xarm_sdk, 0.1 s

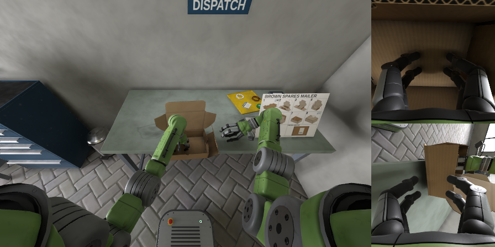R 531 -242 114, -5 77 -63, -4 63 78, 56, tips 18 -37 147, 18 36 146, -18 36 147, -18 -36 147. L 505 38 17, 1 -1 -100, -7 100 -1, 50, tips 18 33 146, 18 -33 146, -18 -33 146, -18 31 146. Base. Head 0 50. Camera 104 -1 734, 64 0 -76, 0 -100 0
right.set_servo_cartesian([530.8, -241.6, 114.2, 129.1, 0.0, -176.5])
right.set_gripper_position(379)
right.move_thumb(18.4, -36.6, 146.7)
right.move_index(18.4, 35.7, 146.4)
right.move_middle(-18.4, 35.8, 146.5)
right.move_ring(-18.4, -35.7, 146.5)
left.set_servo_cartesian([504.5, 38.1, 17.4, -179.5, 0.7, -175.9])
left.set_gripper_position(339)
left.move_thumb(18.2, 32.8, 146.2)
left.move_index(18.4, -33.5, 146.4)
left.move_middle(-18.4, -33.0, 146.5)
left.move_ring(-18.4, 31.2, 146.2)
base.move(0.0, 0.0, 0.0)
head.move(0.0, 50.0)

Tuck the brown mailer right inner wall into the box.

right.set_servo_cartesian([532.5, -229.1, 78.3, 115.8, 0.0, -178.4])
right.set_gripper_position(368)
right.move_thumb(18.4, -34.5, 146.3)
right.move_index(18.4, 36.1, 146.9)
right.move_middle(-18.4, 36.2, 147.0)
right.move_ring(-18.4, -36.6, 146.5)
left.set_servo_cartesian([500.9, 40.0, -1.0, -180.0, 0.0, -176.0])
left.set_gripper_position(236)
left.move_thumb(19.2, 32.8, 147.2)
left.move_index(18.4, -22.1, 145.8)
left.move_middle(-18.4, -33.5, 146.6)
left.move_ring(-18.4, 21.6, 145.8)
base.move(-0.1, 0.0, 0.0)
